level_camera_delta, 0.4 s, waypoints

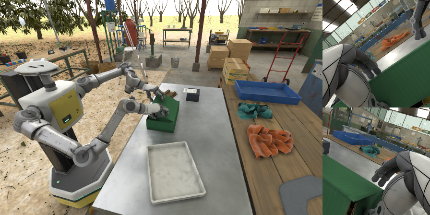R -11 551 757, 34 87 36, 92 -38 5, 56, tips 13 15 134, 26 87 136, 7 86 136, -11 44 71. L -28 544 924, 43 90 -10, -87 44 21, 58, tips 12 -12 135, 26 -87 136, 7 -87 135, -11 -43 70. Base. Camera 679, 0 55 84, 100 1 0

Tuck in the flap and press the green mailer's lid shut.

R468450454509502498501t500500500i500500500m500500500r500500500 L488517507500499500505t500501500i500493500m500493500r500500502 B500500500
